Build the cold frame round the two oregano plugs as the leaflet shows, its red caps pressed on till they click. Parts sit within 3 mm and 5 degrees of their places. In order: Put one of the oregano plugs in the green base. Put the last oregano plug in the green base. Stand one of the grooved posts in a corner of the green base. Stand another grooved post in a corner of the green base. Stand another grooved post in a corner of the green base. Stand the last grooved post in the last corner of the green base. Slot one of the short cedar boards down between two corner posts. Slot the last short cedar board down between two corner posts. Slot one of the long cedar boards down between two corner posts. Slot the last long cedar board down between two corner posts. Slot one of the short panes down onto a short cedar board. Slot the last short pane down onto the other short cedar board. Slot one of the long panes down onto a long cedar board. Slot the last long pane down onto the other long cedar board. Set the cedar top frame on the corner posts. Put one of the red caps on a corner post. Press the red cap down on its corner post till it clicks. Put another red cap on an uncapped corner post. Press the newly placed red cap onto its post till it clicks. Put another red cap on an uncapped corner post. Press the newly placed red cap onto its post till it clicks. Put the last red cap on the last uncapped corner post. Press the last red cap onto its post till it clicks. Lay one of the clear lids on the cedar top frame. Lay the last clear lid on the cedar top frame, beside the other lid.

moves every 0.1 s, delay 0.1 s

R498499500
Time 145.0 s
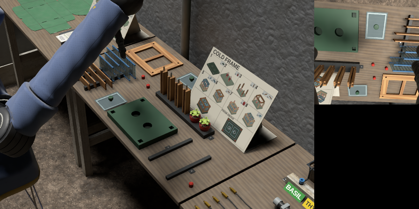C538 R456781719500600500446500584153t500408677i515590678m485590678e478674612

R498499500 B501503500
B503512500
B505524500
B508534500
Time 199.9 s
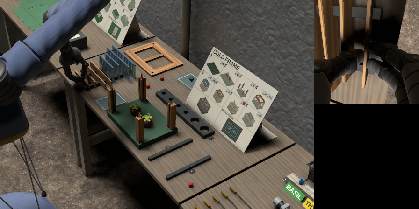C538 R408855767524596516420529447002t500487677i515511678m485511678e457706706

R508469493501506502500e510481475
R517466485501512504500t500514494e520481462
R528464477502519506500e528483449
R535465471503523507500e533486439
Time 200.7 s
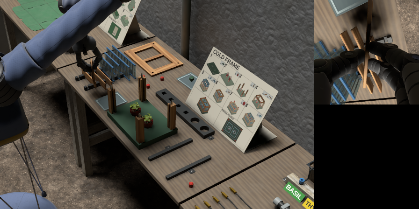C538 R428829750516598512402517494001t500488676i515511678m485511678e474691668

R538474469500530508500e518499438
R539474469499530507500
R540474468499530506500
R541475466498530506500e508503444
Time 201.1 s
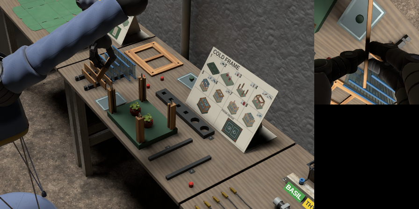C538 R446817736508599507408505539001t500488676i515511678m485511678e482690639

R541477466497528505500e505502449
R540480467497525504500e503503454
R536488471498520503500e503506462
R529496476498515502500e503508472
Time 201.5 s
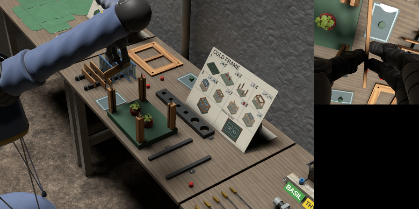C538 R464807720501600503432499574001t500488676i515511678m485511678e484691615

R517505486498509501500e504509486
R507510494499504500500e504509497
R501507499499502499500
Rt500513495i500488495m500488495
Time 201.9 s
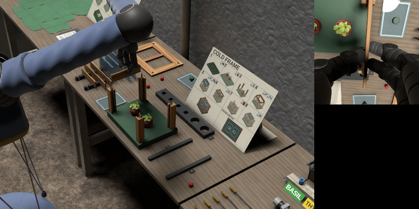C538 R473809713499600501445498583001t500488676i515511678m485511678e486695607

hold
hold
R498506501499499500500
R498513501
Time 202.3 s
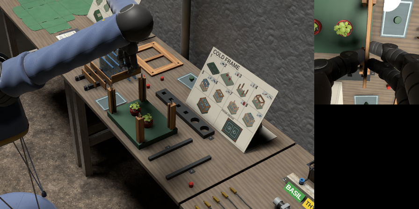C538 R473810713499600501445499584001t500488677i515511678m485511678e486695608

R499515501499500500500
R499514500
R498513500
R498514500
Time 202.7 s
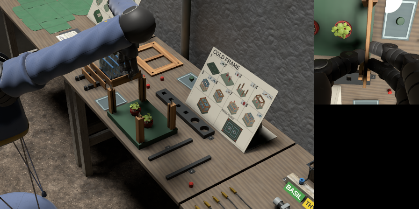C538 R474816713499600499445500583001t500488677i515511678m485511678e488698611

R499520500e506512503
R498529501e508516505
R498537501e510522507
R498541500e511525508
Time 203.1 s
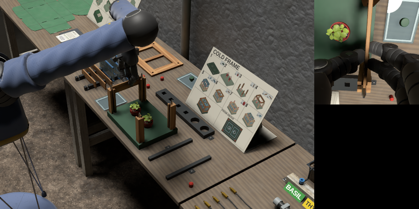C538 R473826713499600499445500583001t500488677i515511678m485511678e490703613

R498540500e511526507
R498536500e510525506
R499528500e508520503
R499518500e505514502
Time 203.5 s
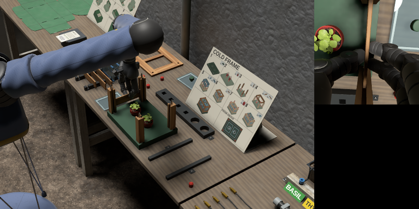C538 R473844713499600499445500583001t500488677i515511678m485511678e494713617

R498507500500500500500e503508500
Re501503499
hold
hold
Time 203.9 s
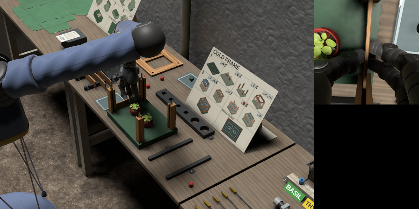C538 R473849713499600499445500583001t500488677i515511678m485511678e496716618

Rt500510496i500491496m500491496
Rt500503499i500497499m500497499
Rt500499500i500501500m500501500
Rt500498500i500502500m500502500
Rt500497500i500503500m500503500
R499497501t500496500i500504500m500504500
R499487501t500495500i500505500m500505500
R499475500
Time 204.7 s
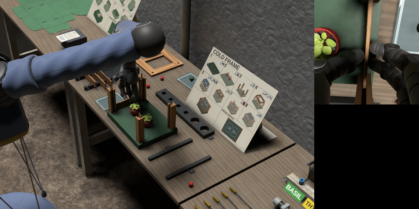C538 R473849713499600499445500583008t500484677i515514678m485514678e495716618

R498463500e493481489
R498455500e490475490
R498450501e489474489
R496452504500499500500e489476493
